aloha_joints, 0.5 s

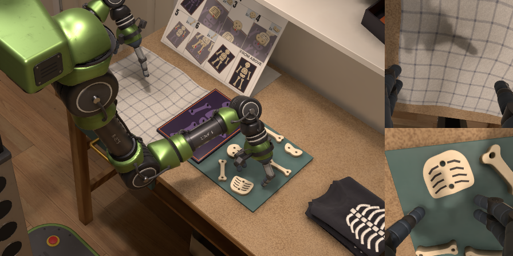R joints 15 14 90 -39 -91 -109, 537 -411 834, 0 0 -100, 1 100 0, 69, tips 0 -43 146, 12 43 147, -12 43 147. L joints -1 15 103 42 -107 113, 540 139 913, -1 0 -100, 9 -100 0, 126, tips 0 75 145, 12 -74 147, -12 -74 147. Torso joints 627. Base. Camera -475 -984 2248, 53 43 -73, 69 -72 7
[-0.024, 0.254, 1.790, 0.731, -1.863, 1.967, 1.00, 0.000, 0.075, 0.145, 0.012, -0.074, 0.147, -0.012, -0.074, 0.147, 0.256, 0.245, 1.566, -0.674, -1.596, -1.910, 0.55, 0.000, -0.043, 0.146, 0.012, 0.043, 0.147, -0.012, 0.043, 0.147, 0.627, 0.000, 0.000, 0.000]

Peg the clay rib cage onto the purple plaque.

[-0.025, 0.254, 1.789, 0.731, -1.863, 1.967, 1.00, 0.000, 0.075, 0.145, 0.012, -0.074, 0.147, -0.012, -0.074, 0.147, 0.264, 0.190, 1.721, -0.732, -1.812, -1.815, 0.58, 0.000, -0.046, 0.146, 0.012, 0.045, 0.147, -0.012, 0.045, 0.147, 0.627, 0.000, 0.000, 0.000]
